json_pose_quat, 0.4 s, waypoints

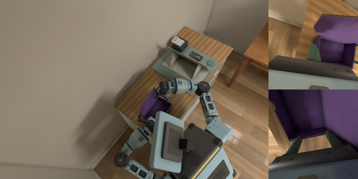R 550 -231 83, -1 8 -100, 98 19 0, 83. L 500 29 120, 49 -7 -87, 14 -98 16, 0. Base. Camera 122 207 1562, 41 -20 -89, -68 -72 -16
{"right": {"position": [0.550, -0.231, 0.083], "rotation": [0.031, -0.638, -0.769, -0.027], "gripper": 0.083}, "left": {"position": [0.500, 0.029, 0.120], "rotation": [0.061, 0.963, 0.086, 0.248], "gripper": 0.000}, "base": [0.000, 0.000, 0.000]}

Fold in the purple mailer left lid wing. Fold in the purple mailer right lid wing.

{"right": {"position": [0.550, -0.232, 0.070], "rotation": [0.029, -0.639, -0.768, -0.026], "gripper": 0.084}, "left": {"position": [0.542, 0.089, 0.143], "rotation": [0.225, 0.968, 0.087, 0.064]}}
